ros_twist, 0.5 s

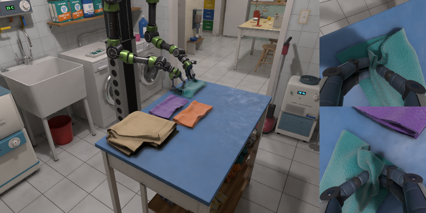R 500 -79 892, 38 -1 -93, -77 -56 -31, 10, tips 0 -14 144, 12 13 145, -12 13 145. L 495 119 891, 39 1 -92, 80 -50 34, 10, tips 0 15 144, 12 -13 146, -12 -12 145. Base. Camera 1265 -1389 1638, -51 70 -51, 82 57 -3

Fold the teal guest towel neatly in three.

right_twist: {linear: {x: -0.031, y: -0.004, z: -0.003}, angular: {x: -0.01, y: 0.30, z: -0.01}}
right_gripper: {position: 0.032}
right_thumb: {thumb_x: 0.000, thumb_y: -0.012, thumb_z: 0.000}
right_index: {index_x: 0.000, index_y: 0.012, index_z: 0.000}
right_middle: {middle_x: 0.000, middle_y: 0.011, middle_z: 0.000}
left_twist: {linear: {x: -0.031, y: 0.004, z: -0.005}, angular: {x: 0.00, y: 0.31, z: 0.00}}
left_gripper: {position: 0.031}
left_thumb: {thumb_x: 0.000, thumb_y: 0.010, thumb_z: 0.001}
left_index: {index_x: 0.000, index_y: -0.011, index_z: 0.001}
left_middle: {middle_x: 0.000, middle_y: -0.011, middle_z: 0.000}
cmd_vel: {linear: {x: 0.000, y: 0.000}, angular: {z: 0.000}}
